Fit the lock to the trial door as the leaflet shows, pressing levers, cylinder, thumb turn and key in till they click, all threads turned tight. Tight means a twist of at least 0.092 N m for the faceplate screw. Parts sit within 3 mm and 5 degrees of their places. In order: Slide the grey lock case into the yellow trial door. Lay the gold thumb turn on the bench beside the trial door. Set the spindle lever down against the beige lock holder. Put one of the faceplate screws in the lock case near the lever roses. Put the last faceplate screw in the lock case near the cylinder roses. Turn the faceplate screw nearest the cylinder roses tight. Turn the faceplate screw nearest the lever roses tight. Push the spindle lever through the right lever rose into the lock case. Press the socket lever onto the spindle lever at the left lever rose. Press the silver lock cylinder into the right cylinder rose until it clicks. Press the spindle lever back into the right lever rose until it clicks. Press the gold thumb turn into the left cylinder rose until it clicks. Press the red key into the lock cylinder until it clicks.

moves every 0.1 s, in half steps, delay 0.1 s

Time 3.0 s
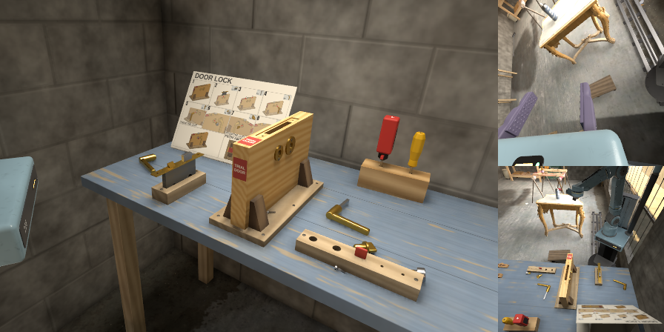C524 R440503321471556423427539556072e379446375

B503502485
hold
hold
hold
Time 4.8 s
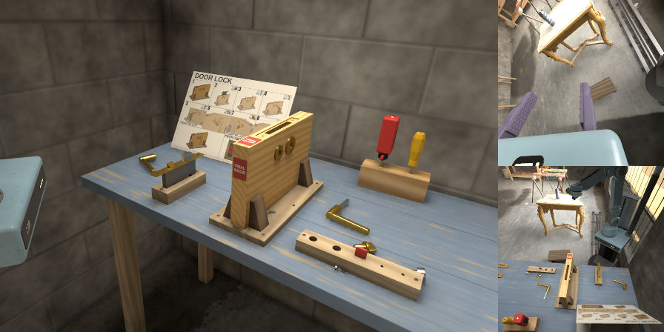C524 R439503319469556423429539558072e379446375

R501504506500500500488
R505520538504498501500
R510538575505498503478
R514548592507498504500
R516550593509498504487
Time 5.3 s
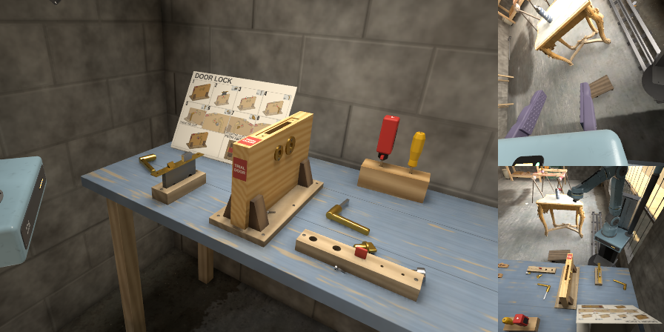C524 R440507327469557424428537558050e380446376

R514548592510498502500
R512548592508498502483
R512548592508498502500
R514550592509498504500
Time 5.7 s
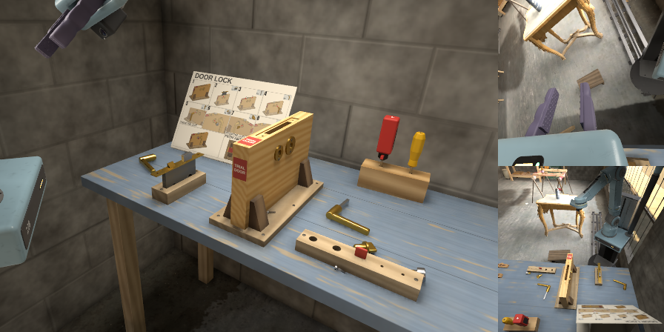C524 R444519350469562428426532559025e389448380

R514550592509498504500
R514548592508498502500
R514548592508496502500
R514548592509496504500
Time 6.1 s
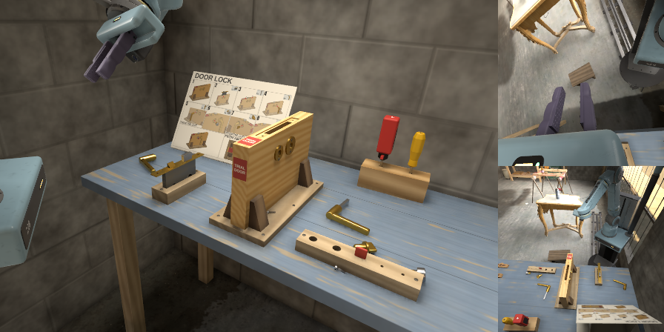C524 R447530371469565431424527559025e399451385

R512548592509498504500
R514548592510498502500
R514548592508498502500
R514548592508498502500
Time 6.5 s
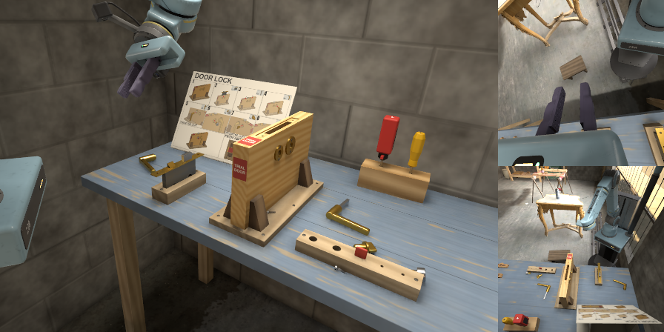C524 R450540391469568434422521559025e410457392

R515548590509498504500
R514548592509498504500e553540536
R514548592510498502500e551542537
R512548592508498502500e547544543
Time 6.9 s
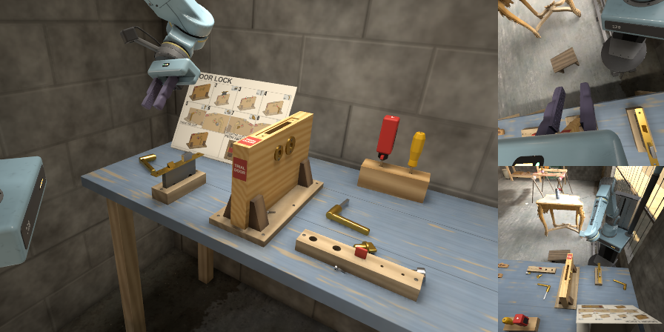C524 R453551411468571438420515558025e422465401

R514548592508496502500
R514548592509496504500
R514548592509498504500
R514548592508498502500
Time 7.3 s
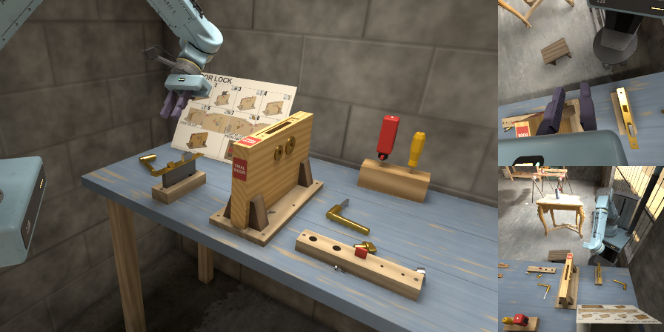C524 R456561431468574441418510557025e431476412

R514548592508498502500
R514548592510498502500
R515548590510498502500
R514548592510496502500
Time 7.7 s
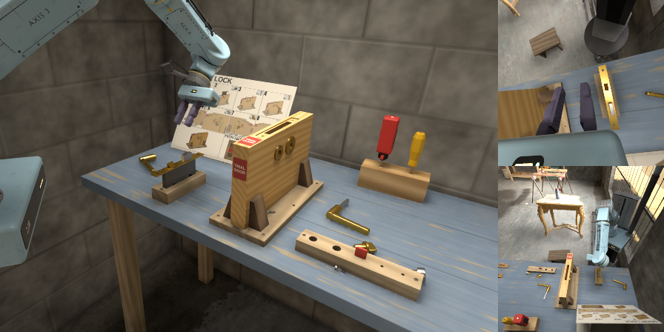C524 R458571449467576445418506556025e435486421

R514548592508496502500
R514544586508498502500
R509528554
R506510516502500500500
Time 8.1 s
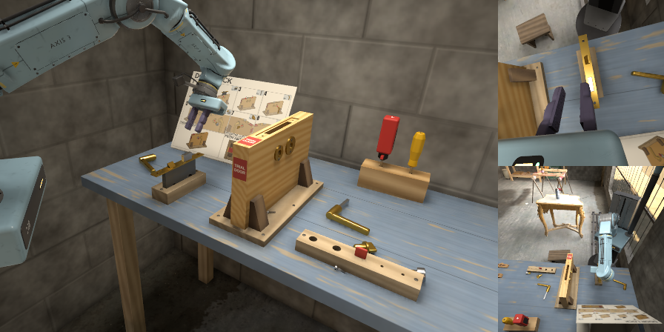C524 R461581469467579448416501555025e438502434

hold
hold
R490522500
R482542498e509512496
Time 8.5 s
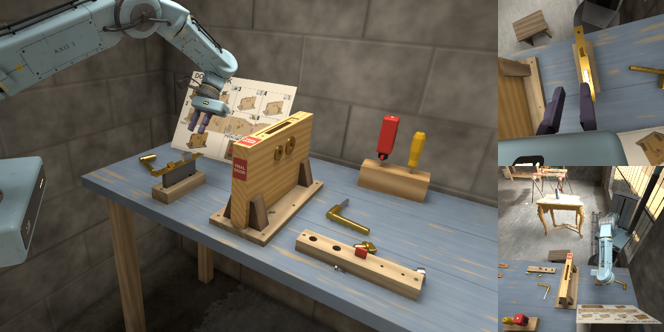C524 R462583471467579449416500555025e438505436

R481552495500498500500e511518497
R481552493
R483552492
R488550491
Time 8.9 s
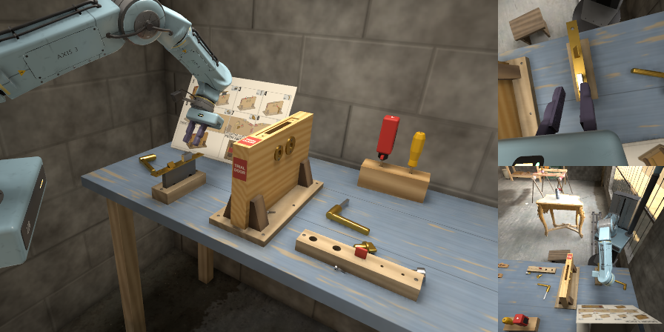C524 R458593470467579449416500554025e440508436

R494540492
R495526495
R499512496
R503504497
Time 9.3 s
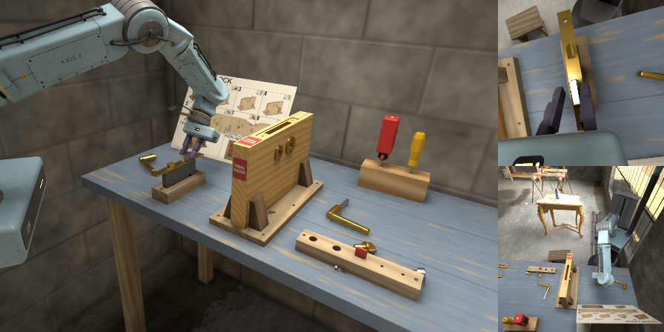C524 R456601469467579449416500554025e441512436

hold
hold
R500498500500500500475
hold
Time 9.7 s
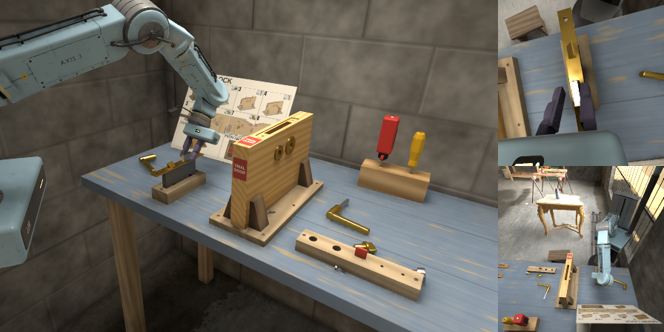C524 R456602468467579449416500554025e442512436

hold
hold
hold
R500500500
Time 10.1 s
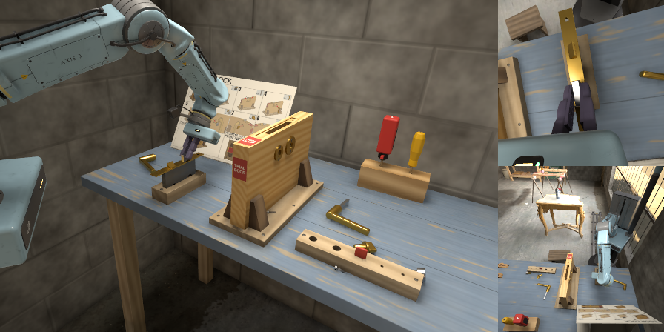C524 R456602468467579449416500554010e442512436

hold
hold
R500476500
R500452500
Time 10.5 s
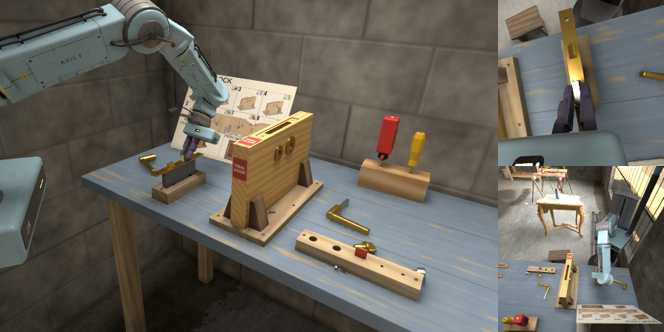C524 R456601468467579449416500554009e441511436

R500438500
R500444500
R500464500
hold
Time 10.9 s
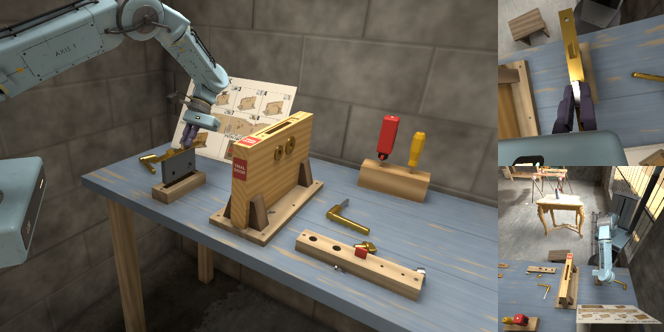C524 R456591468467579449416500554009e439505434

hold
hold
R507470496500516500500
R516444492498532500500
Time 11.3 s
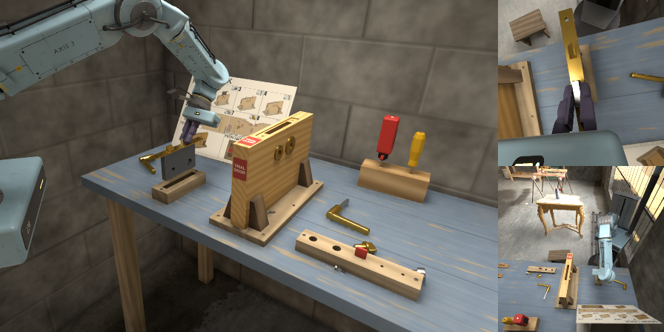C524 R456589468467579449416500554009e439504434

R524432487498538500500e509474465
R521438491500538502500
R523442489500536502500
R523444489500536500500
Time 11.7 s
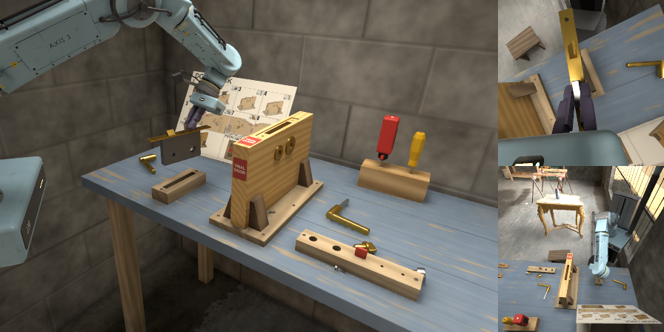C524 R461575466453579461435500576009e441498426

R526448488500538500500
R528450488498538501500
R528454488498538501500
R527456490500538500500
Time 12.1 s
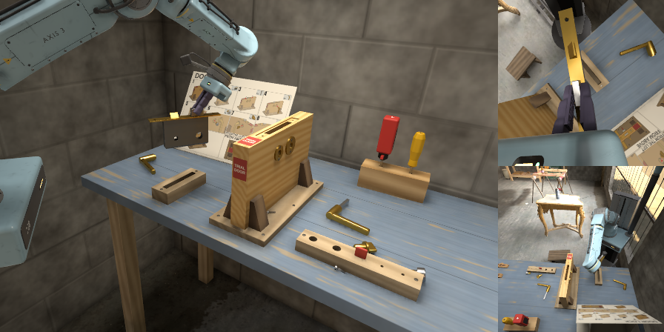C524 R467564463444579475459500591009e442494420

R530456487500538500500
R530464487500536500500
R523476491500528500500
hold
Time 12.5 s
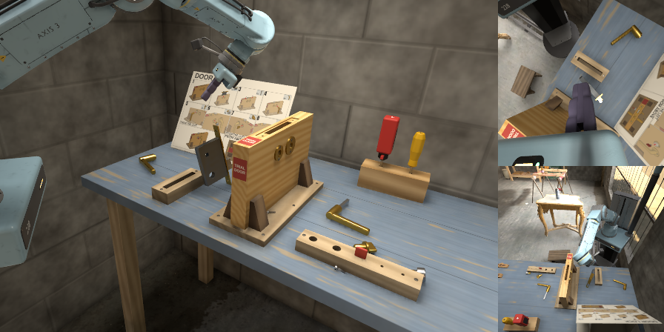C524 R473556461440579491486500599000e443492414

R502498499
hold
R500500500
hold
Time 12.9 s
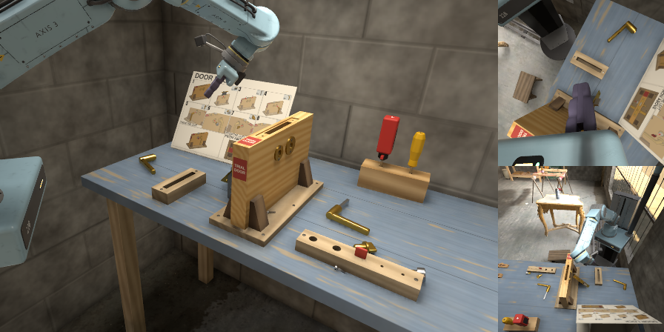C524 R474555460439579493489500599000e443492414

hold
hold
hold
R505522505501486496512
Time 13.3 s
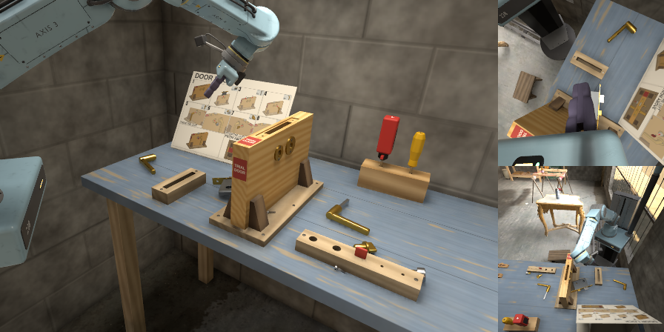C524 R474555461439579493489500599000e443492414

R510544511501470494524
R511554515501464494500
R511554515502464492530
R511552513502466492500
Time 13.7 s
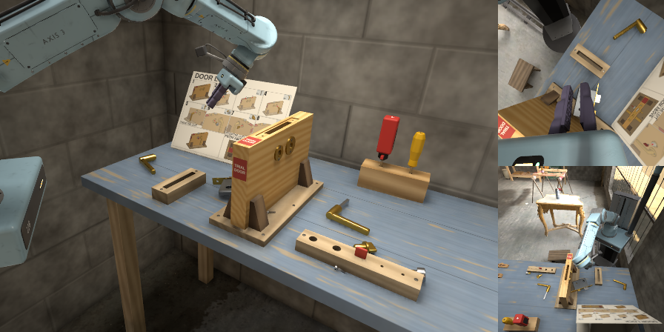C524 R476564463445582482468500595026e445499421

R513552515502466492516
R515552516500464492500
R513552515500464492500
R513552515502466492500
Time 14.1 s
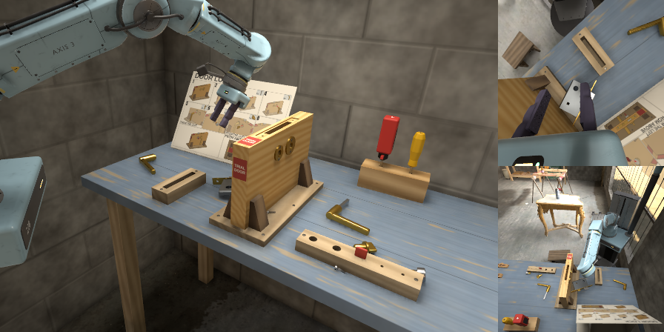C524 R478574466455584471447501585049e445505426

R513552515502466492500
R513552515502466492500
R513552515502464492500
R513552514502464492500
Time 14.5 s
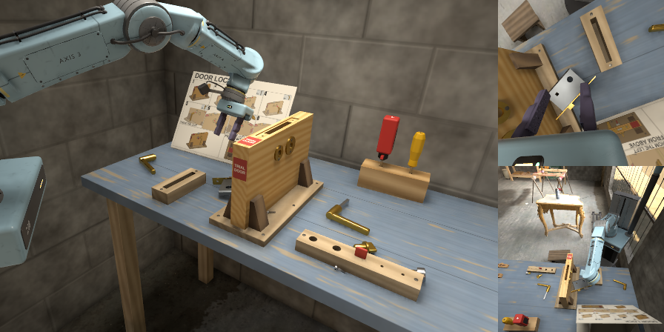C524 R481585469469587461427504568049e444512432

R512550517502466492500
R514552518502466490500
R514552518502466490500
R512552517502464492500
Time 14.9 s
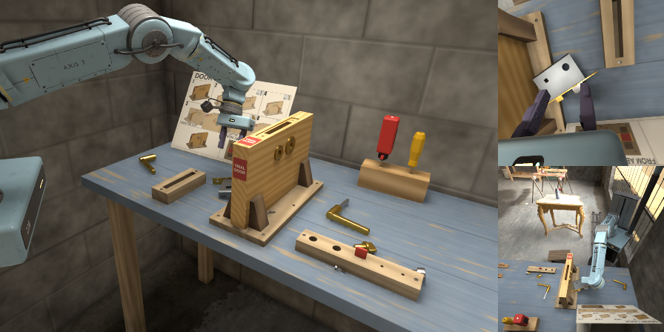C524 R484598473487589456410509544049e443519438

R512552517502464492500
R514550518502466492500
R512546517502468492500
R508530510501480494500
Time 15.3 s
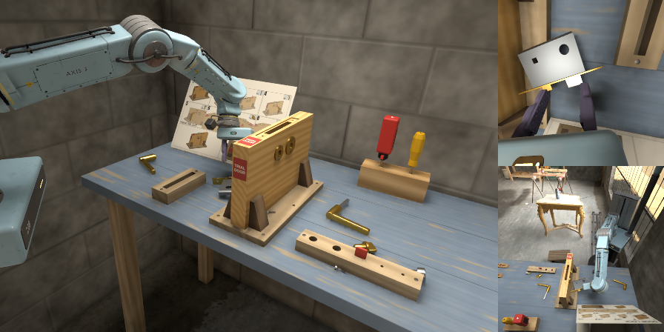C524 R487609477503589455403513519049e442525442

hold
hold
R500500500
R500504500
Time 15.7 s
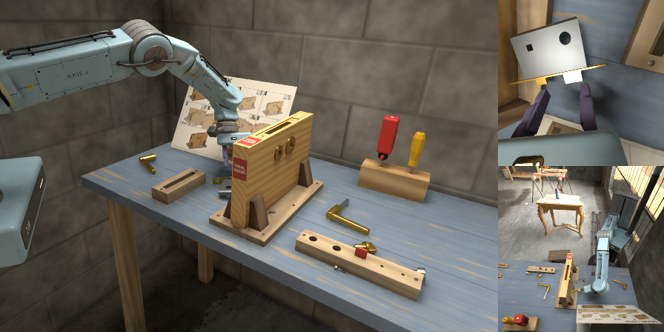C524 R487611477508589456402515513049e442525442

R501520494498500500500e507516498
R504536491497498497500e509526498
R505546489
R502546490
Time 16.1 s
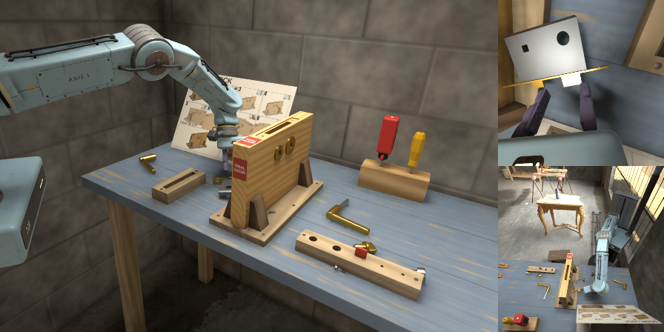C524 R488616476509589455402516512049e443528442

R502538490
R501526494
R503512497
R504502499
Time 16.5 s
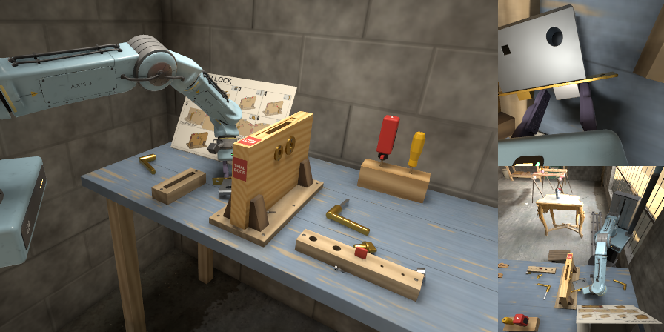C524 R488624475509589455402516512049e444533442

hold
hold
R500500500500500500460
R500500500500500500460
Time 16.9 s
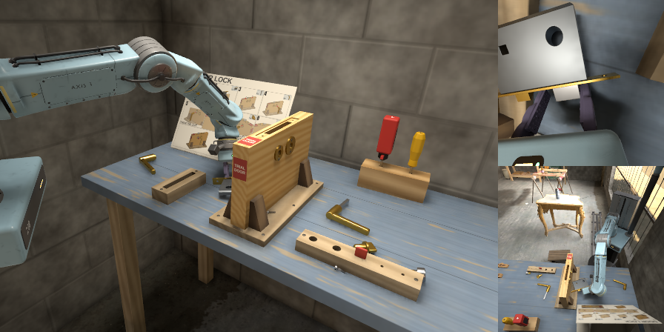C524 R489624474509589455402516512049e444534442

R500500500500500500460
R500500500500500500463
hold
hold
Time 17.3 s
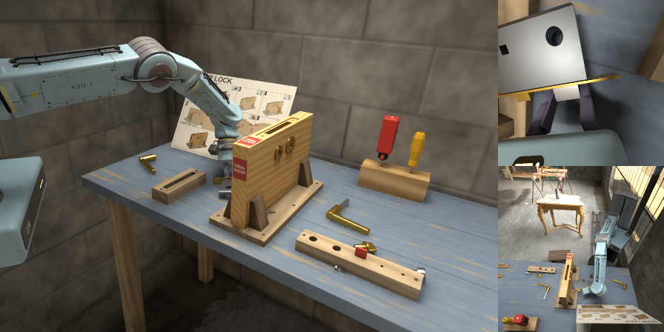C524 R489624474509589455402516512034e444534442

hold
hold
R500476500
R500452500
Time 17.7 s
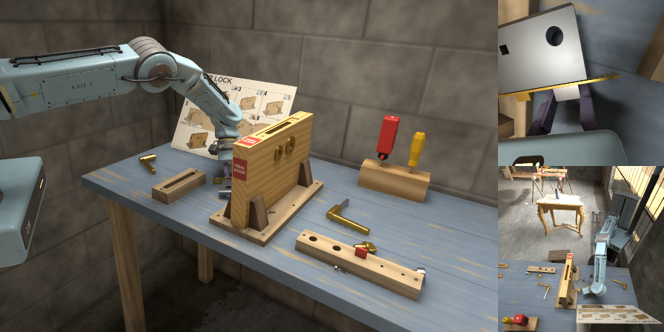C524 R489624474509589455402516512033e444534442

R502438499
R500442500
R500462500
hold
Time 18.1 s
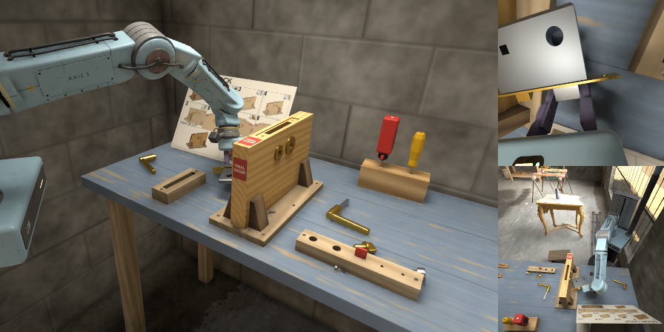C524 R489613474509589456402516512033e443525440

hold
R500498500496500499500
hold
hold
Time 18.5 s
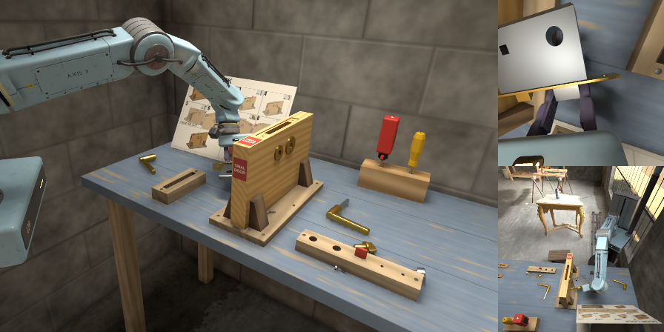C524 R489611474508589454402516512033e443524440

R494478501505510487500
R488458499512520476500
R486450499513522472500
R486458499513522474500
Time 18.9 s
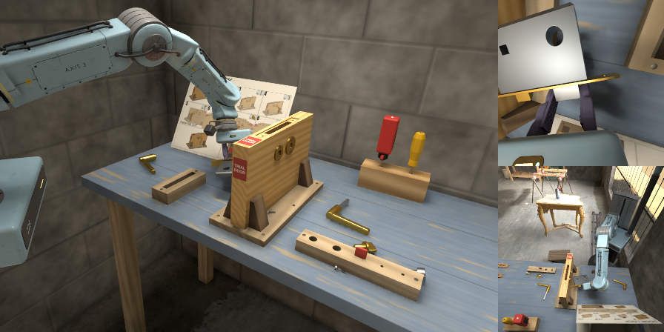C524 R487606474514590459406525522033e441513438

R485460501513524474500
R486460499513524474500e483448484
R486464499513522474500e483452486
R486468499513522474500e475454494
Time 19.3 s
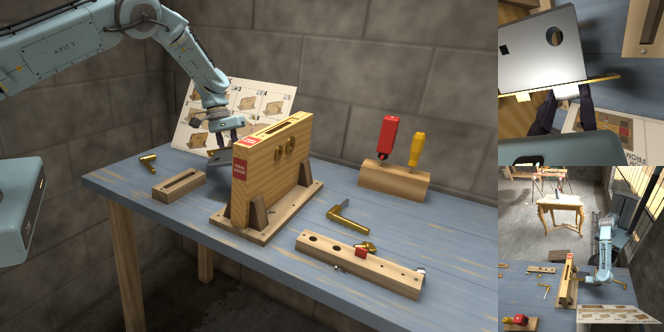C524 R484598474525590465418539541033e437502434

R484470498513524474500e469456499
R486472499513524474500e470462503
R486474497513524474500e468464504
R484476498513522474500
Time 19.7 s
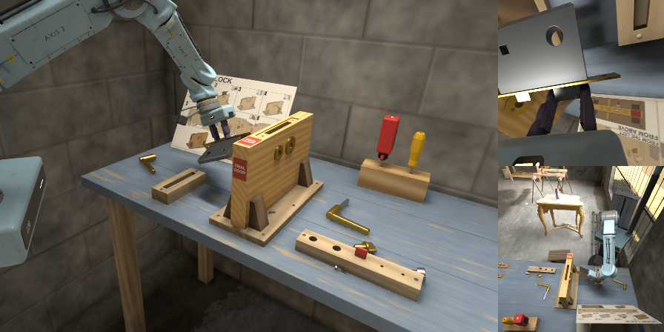C524 R482592474537588470435548559033e431493434

R484480498513522474500
R486482497513524474500
R484484496512524476500
R484484498512524476500
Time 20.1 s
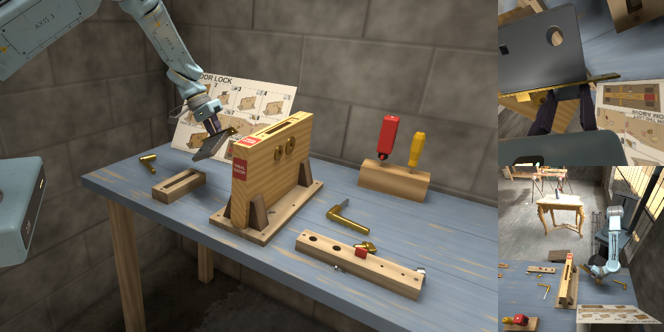C524 R479588474547584472454551573033e426489436

R484488498513524474500
R484490496513522474500
R484492496511522474500
R484494496511524474500
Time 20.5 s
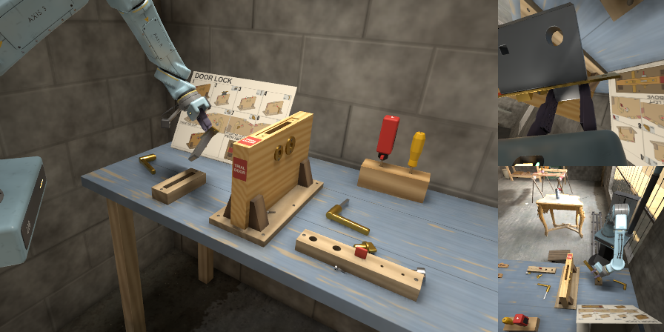C524 R475586473558577472477548584033e419485439

R484496498513524474500
R483498496513524474500
R483498494513524474500
R483502496513524474500
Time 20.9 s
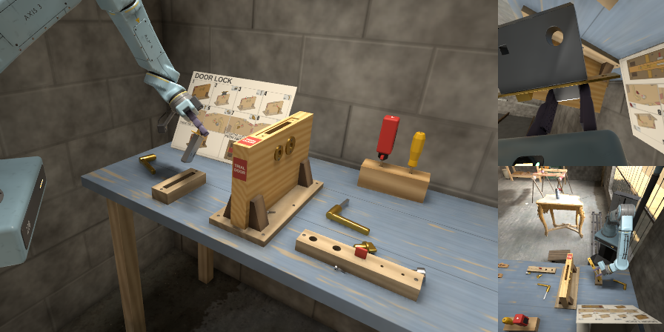C524 R472585472567566467505540592033e411486446

R485502494512524476500
R484504496512522476500
R484504496513522474500
R484508496513524474500
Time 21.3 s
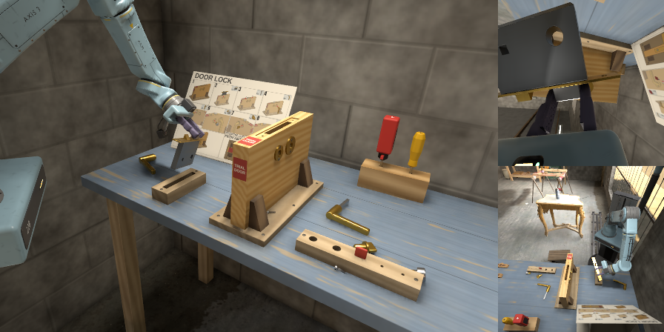C524 R469586472573558463525529593033e408488450

R484508496514524475500
R483510496514524475500
R483510496513524474500e490526522
R484510496512520478500e493526519
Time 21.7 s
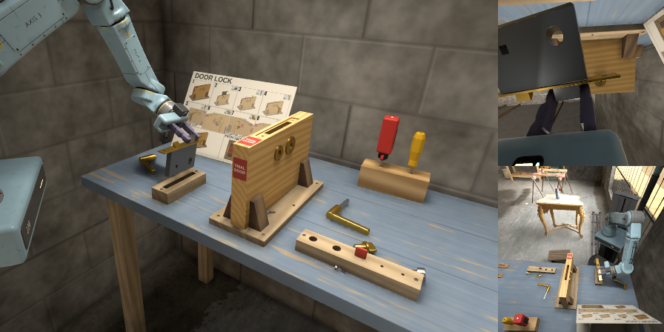C524 R465588471576546454547509588033e403495457

R493506496507512487500
hold
R500500500
hold
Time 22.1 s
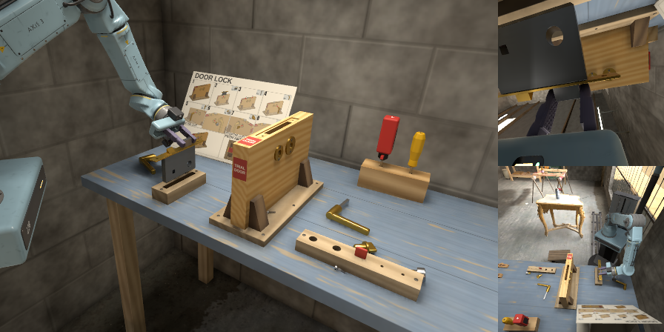C524 R463589470576542451554500584033e403497458

R498502501
R495510503498498500500
R494520507498496500500
R497518505498496500500
